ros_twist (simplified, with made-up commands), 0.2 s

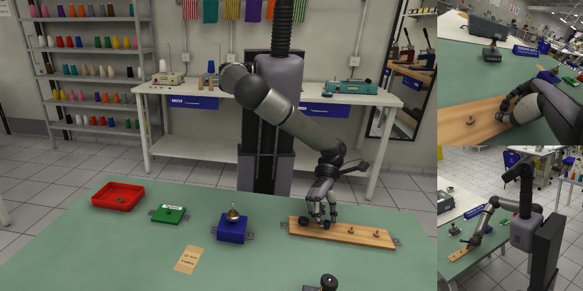R 468 92 32, 44 24 -87, 52 -86 3, 18, tips 13 18 105, 12 60 106, 5 36 62, -8 34 55. Base. Camera 1029 -161 501, -91 -5 -42, -5 100 0

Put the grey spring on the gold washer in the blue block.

twist: {linear: {x: 0.000, y: -0.002, z: 0.001}, angular: {x: 0.00, y: 0.00, z: 0.00}}
gripper: {position: 0.008}
thumb: {thumb_x: 0.001, thumb_y: 0.034, thumb_z: 0.000}
index: {index_x: 0.001, index_y: -0.035, index_z: 0.000}
middle: {middle_x: 0.000, middle_y: 0.000, middle_z: 0.000}
ring: {ring_x: 0.000, ring_y: 0.000, ring_z: 0.000}
cmd_vel: {linear: {x: 0.000, y: 0.000}, angular: {z: 0.00}}
